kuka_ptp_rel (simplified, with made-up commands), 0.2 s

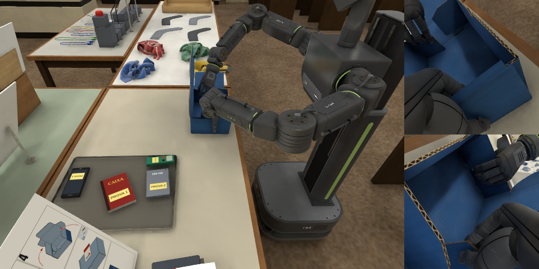R joints 111 44 -127 101 117 -24 -53, 555 -130 53, 36 -2 -93, 11 99 2, 0, tips 14 33 103, 18 44 106, 4 41 103, -10 41 100, -23 40 92. L joints 85 36 -93 86 109 -61 -43, 527 85 27, -4 10 -99, -6 99 10, 5, tips 18 -28 104, 18 -45 104, 4 -46 103, -11 -47 99, -22 -47 91. Torso joints 566. Base. Camera 596 845 642, -2 -76 -65, -100 2 1

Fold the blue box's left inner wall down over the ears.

R: PTP_REL {A1 -0.06, A2 -0.02, A3 0.06, A4 -0.08, A5 0.05, A6 -0.06, A7 -0.06}
L: PTP_REL {A1 0.10, A2 -0.41, A3 -0.19, A4 -0.47, A5 -0.06, A6 -0.46, A7 0.36}
L: GRIP(0.0)
